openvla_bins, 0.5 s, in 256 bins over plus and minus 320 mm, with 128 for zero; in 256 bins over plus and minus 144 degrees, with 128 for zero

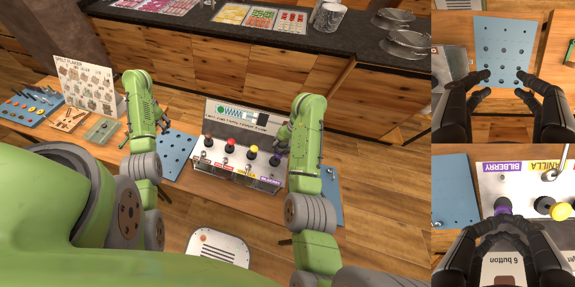R 284 26 711, 0 54 84, -95 -27 17, 0, tips 19 -3 145, 18 5 145, -18 3 146, -18 -6 145. L -268 -73 773, 0 55 84, -95 -27 18, 44, tips 18 30 146, 18 -30 147, -18 -30 147, -18 30 147. Base. Camera 837, 0 -55 -84

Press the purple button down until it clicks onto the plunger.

130 119 116 128 128 128 2 128 111 137 128 148 141 128 149 142 128 109 140 128 127 129 128 128 128 89 128 128 128 128 128 128 128 128 128 128 128 128 128 128 128
